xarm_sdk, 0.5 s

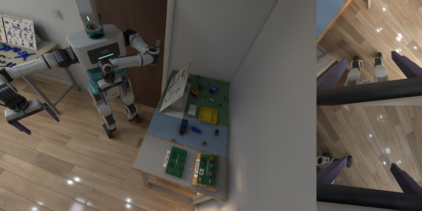R 355 -482 264, 0 0 -100, 0 -100 0, 128. L 364 -70 232, 0 0 -100, 0 -100 0, 128. Base. Camera 1029 -219 971, -49 37 -79, 58 82 3
right.set_servo_cartesian([355.0, -481.8, 264.0, 180.0, -0.2, 0.0])
right.set_gripper_position(850)
left.set_servo_cartesian([363.6, -69.7, 232.0, -180.0, -0.2, 0.0])
left.set_gripper_position(850)
base.move(0.0, 0.0, 0.0)

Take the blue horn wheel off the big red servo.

right.set_servo_cartesian([357.8, -482.5, 262.8, 180.0, 0.0, 0.0])
left.set_servo_cartesian([365.8, -69.4, 230.1, -180.0, 0.0, 0.0])
base.move(109.0, -0.1, -0.2)
